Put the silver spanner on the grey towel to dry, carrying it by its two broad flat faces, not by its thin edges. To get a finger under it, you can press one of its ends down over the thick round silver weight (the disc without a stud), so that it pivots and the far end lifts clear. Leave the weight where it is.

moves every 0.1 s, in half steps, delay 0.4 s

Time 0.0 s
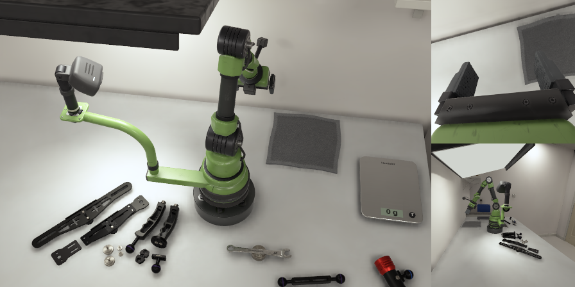C551 R524762520517587545597493477094

hold
R502500498
R504500496498500498500
R510500490496502498500
R515500487494504496500
R531498469486508491500
R550496450477512487500
R569494431467516481500
R579494419463520478500
R584494413461522476500
R588492411461522476500
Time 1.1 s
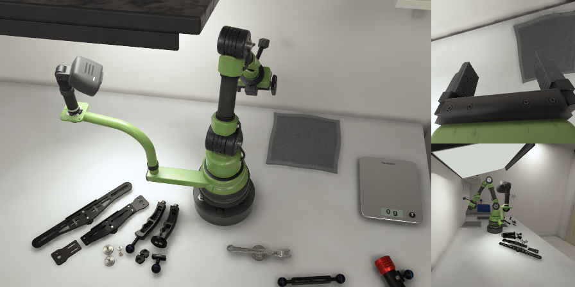C551 R527762518521588542596489475094

R588490411459522474500
R586490413461522474500
R579490417463520476500
R571492427467518479500
R561492438473516481500
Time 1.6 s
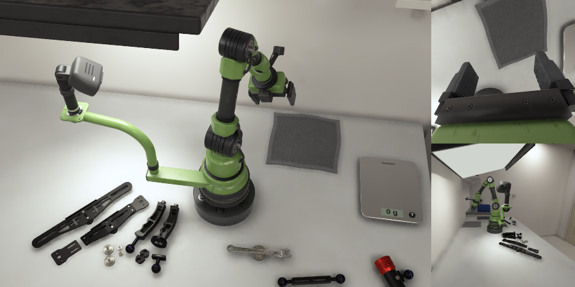C551 R541762503537592517590470469094

R550494450477512485500
R535494465484508489500
R521496481490506494500
hold
hold
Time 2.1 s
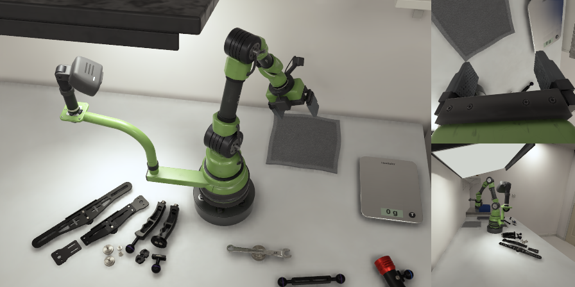C551 R555760488549587492581451467094

hold
hold
R472506507502502506500
R441514514503504514500
R401522520507506522500
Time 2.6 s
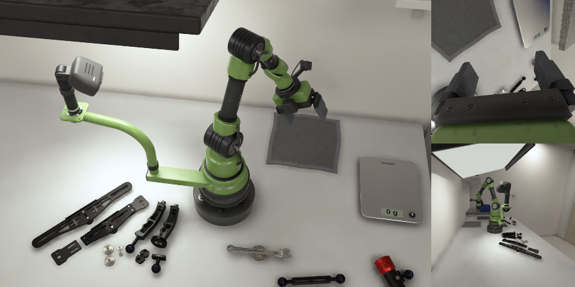C551 R559759485552584485578446467094

R375526525509508530500
R357528528511510534500
R347528530510510538500
R343528530510512538500
R341526528510512538500
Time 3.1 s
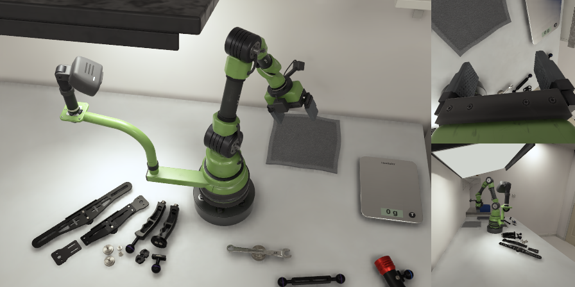C551 R547762488544589487581454464094

R341524526510510540500
R341520524510510540500
R339518524510510540500
R339514522508510538500
R341512520508510538500
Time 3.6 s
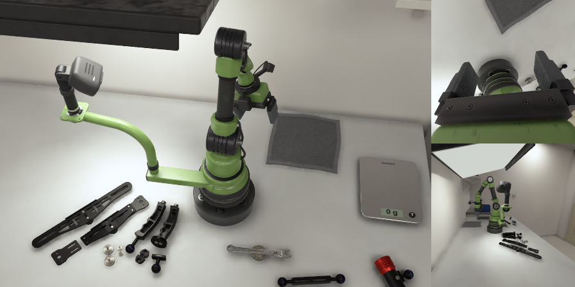C551 R518767493522597491587476456094

R347510518511510536500
R359508514509510534500
R377506513509510530500
R400504510507508524500
R422502507505506518500
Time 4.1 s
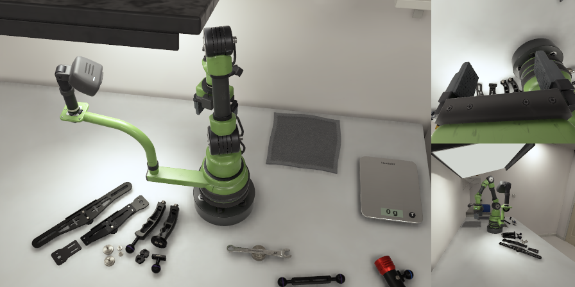C551 R486770498495600497586502449094

R448500504504504512500
hold
R488500502
hold
hold
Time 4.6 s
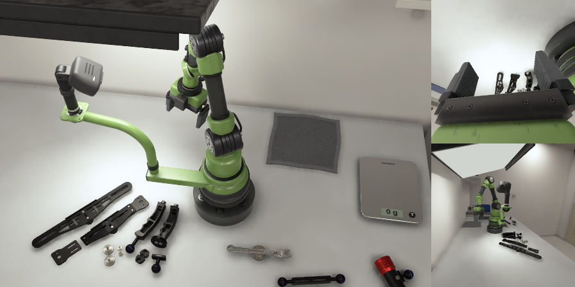C551 R470771499483599501583515446094

hold
R496500496496510502500
R492502492490520502500
R486502487484532501500
R483504485480538501500
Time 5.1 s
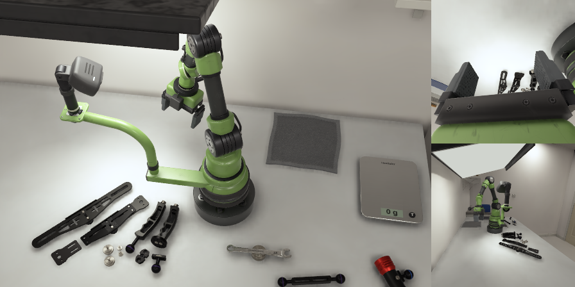C551 R469771499481598501582516446094

R479504483476544501500
R477504479474546501500
R477504479472548499500
R477506477472548499500
R477506475472548497500
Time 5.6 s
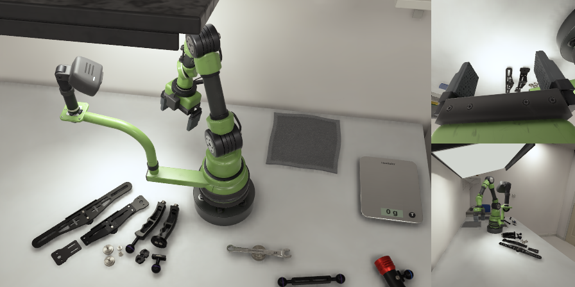C551 R466771497480598496571511430094

R475506475472546497500
R473506475472546495500
R473508473470546493500
R473508473470546493500
R471508473470546493500
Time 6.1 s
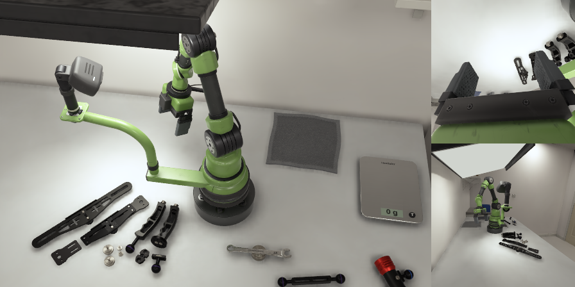C551 R462772493478596485545496411094

R471508473470544491500
R471510473470544491500
R471510475470544489500
R471508477472546489497
R469508479472546489500
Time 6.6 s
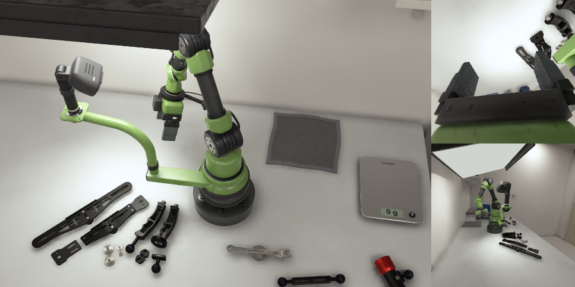C551 R457774488476593473516477404094

R469506481472546489496
R467506483472546489500
R467504485473546487497
R466502489473546487500
R466500491472546489496
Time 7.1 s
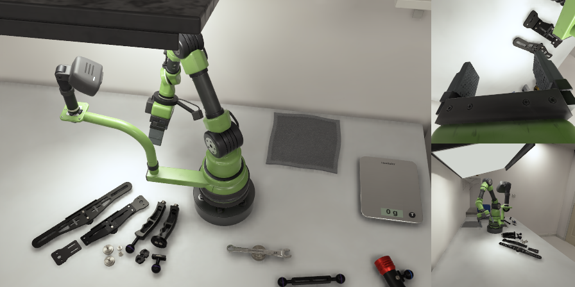C551 R451775483473589464486459410088

R466498495472546489500
R466498497472546489497
R466496499472546489500
R466496501472546489496
R466494503472546491500
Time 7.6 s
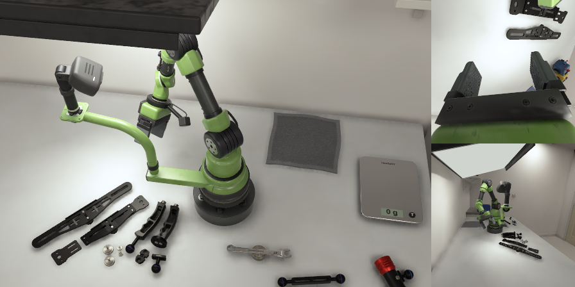C551 R445776481468584457457446427081

R466494505470544491497
R466492507470544491500
R466492507468544491497
R468494507468544491500
R470496505466542491500
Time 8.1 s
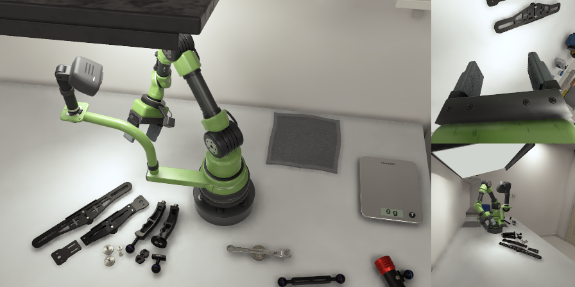C551 R438775481460578453435439454071

R470498505466542491500
R472500503464540491496
R474504501464540491500
R476508499462540490500
R478514495462538488500
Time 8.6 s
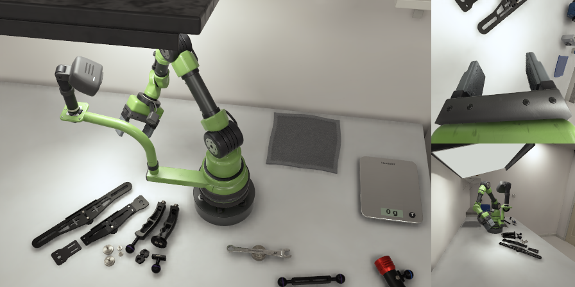C551 R431774482450570449422438492064

R482518493460536488500
R484524489461536486500
R489530484461534486500
R493538478461534484500
R497544474461532482500
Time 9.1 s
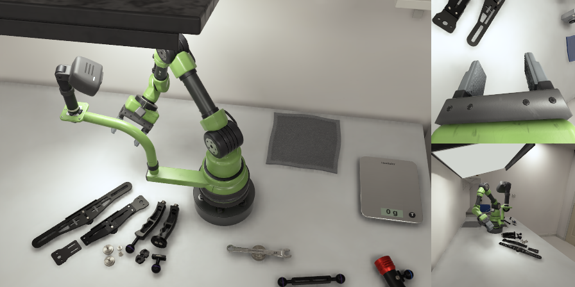C551 R427776482442562447420444523064

R501550468461532478500
R507556464463532476500
R514562459463530474500
R520564455467530473500
R524562455469526473500
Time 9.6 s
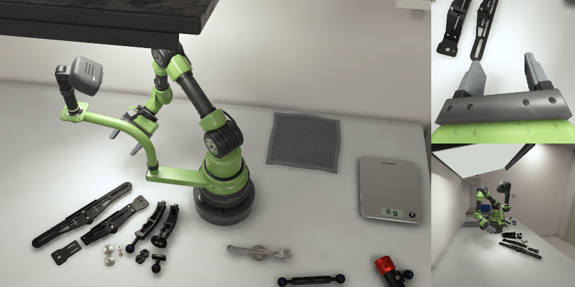C551 R426783478436554445424463553064

R526556459475522473500
R523546465481518477500
R519536473485514481500
R513524482490508488500
hold
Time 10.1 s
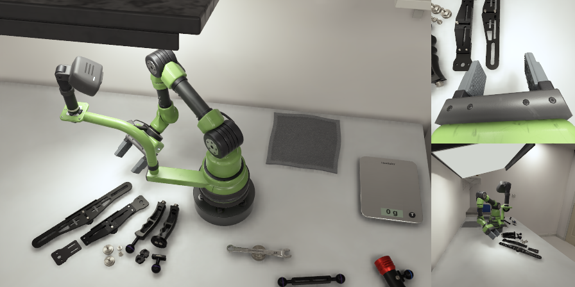C551 R429794470435553446431489572064

hold
R502502498
hold
hold
R486506487500502500485
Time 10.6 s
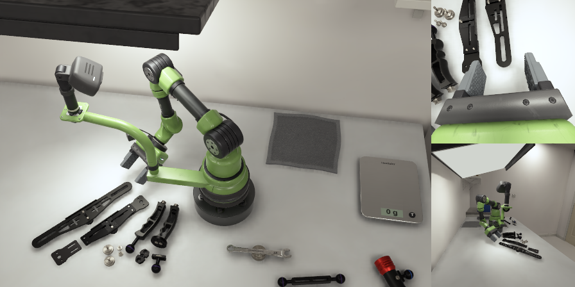C551 R432799466436554446435500576064

R471512475498502502500
R457520464
R453524462496502504500
R457528464
R465528471498502504500
R477526481
R486522487
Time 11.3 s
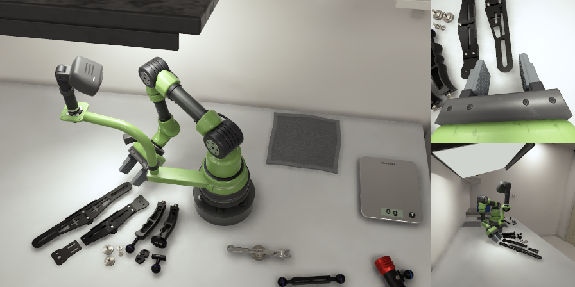C551 R428801463435554446436500577049

hold
hold
hold
hold
R500500500500500500460
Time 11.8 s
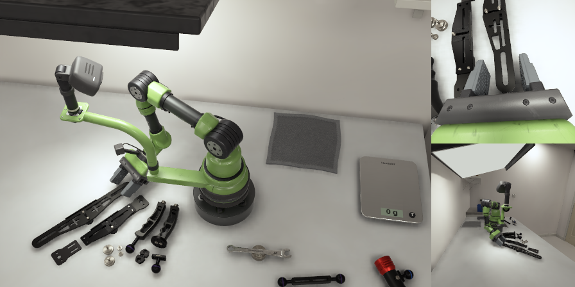C551 R422806458434552446437500577049

R500500500500500500460
R500500500500500500463
hold
hold
hold
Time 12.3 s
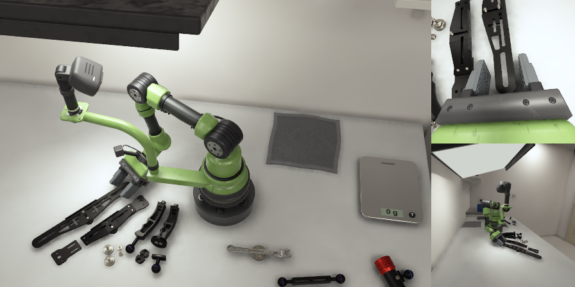C551 R422806458434552446437500577031

hold
R500496500
R500492500
R500486500
R500484502
R500486502
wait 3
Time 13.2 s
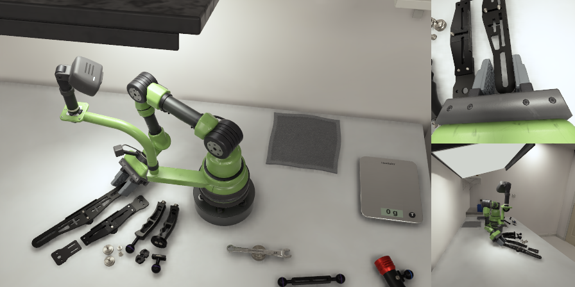C551 R422805458434552446437500577031

R502498500498500502500
hold
hold
R500500500
R500498502
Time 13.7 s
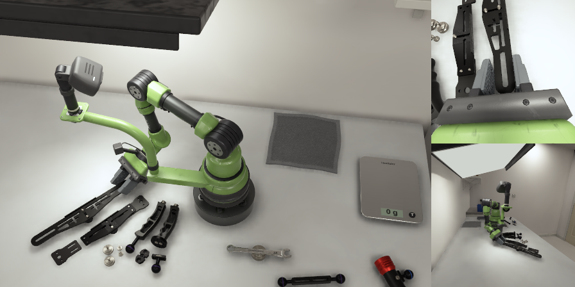C551 R422804458434552446437500577031

R510484510
R523464525500500500500
R540440546502500498500
R554424562504500496500
R563416577506500492500
R571416587508498488500
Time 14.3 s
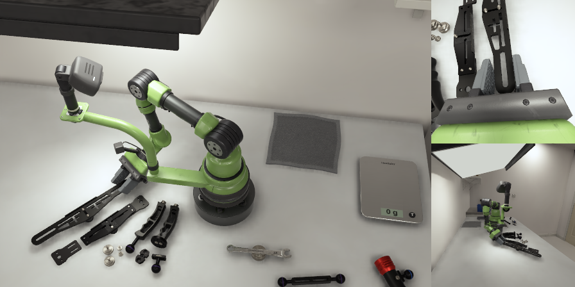C551 R424801460434552446437500577031

R572420593511498484500
R574426597515498483500
R572432595517500479500
R572434593519500479500
R571432587521498477500
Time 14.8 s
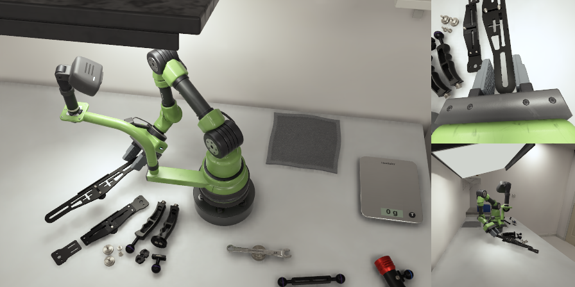C551 R436786475438559448436500577031

R571430583523498475500
R573426577523498473500
R577422573525498471500
R581420569527496469500
R585416566527494467500
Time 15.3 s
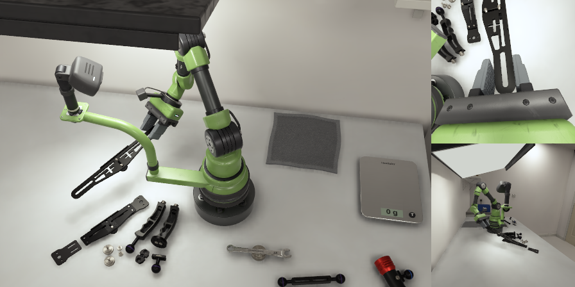C551 R448774490447572455435500576031

R590416562529494467500
R594416560529494467500
R598420558531492467500
R604422556531490467500
R610426554531488467500
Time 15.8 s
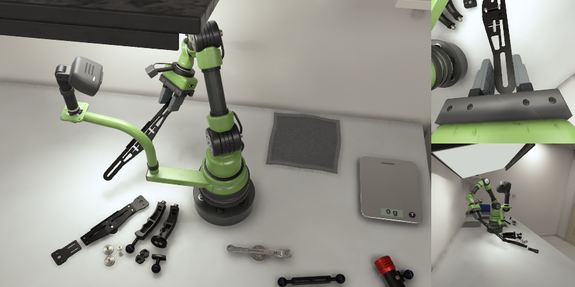C551 R463759503464587467432500574031

R618430551531488469500
R626434545529484473500
R633440539527482475500
R639448528523478479500
R641456516521476483500
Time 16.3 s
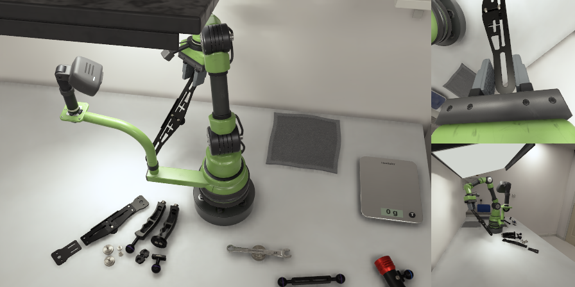C551 R483745513485598485428500569031

R640466502517474487500
R637476490510472490500
R631484477506472494500
R625490467502470498500
R620496457498470500500
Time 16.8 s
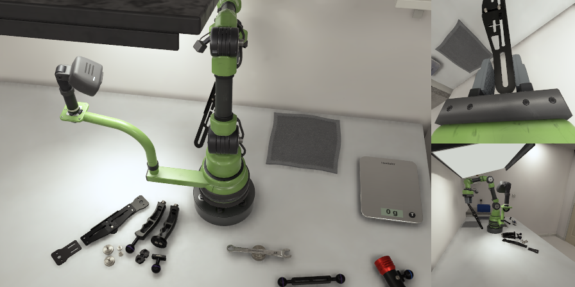C551 R508735519499600499419499559031

R616502449494472502500
R611508436490472504500
R607514422486472505500
R600522408482472507500
R592528394478474507500
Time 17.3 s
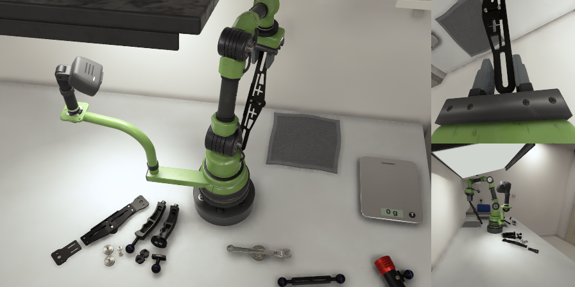C551 R532734513500600501410500543031

R577534381474476509500
R561538370470480509500
R540542363468484509500
R520544359468488507500
R496544358470490507500
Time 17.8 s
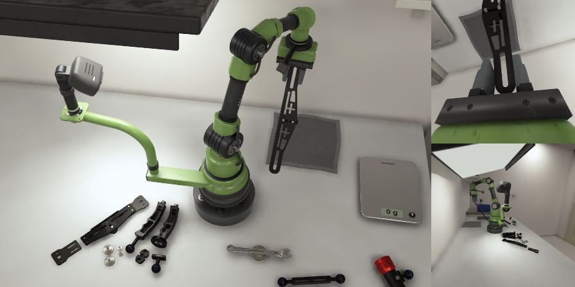C551 R552738493497599488403500525031

R478546361474494505500
R465550368476496505500
R459556380480498505500
R460556398484500503500
R463556416488500504500
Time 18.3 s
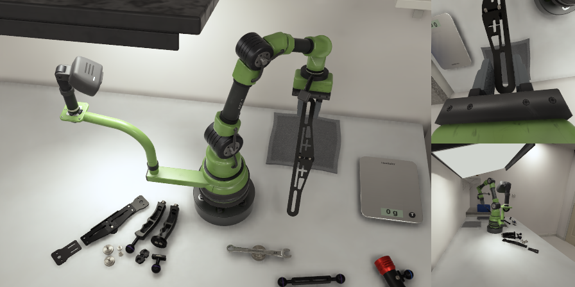C551 R554746470494596471402500519031

R471548437490502502500
R478538455
R485524471
R493512486498500502500
hold
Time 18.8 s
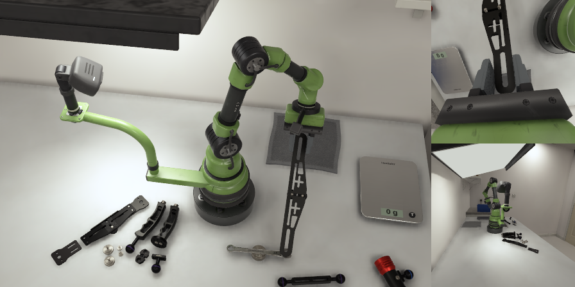C551 R547757450493592461402500519031

hold
hold
R504508508498500500500
R505518514
R507530514
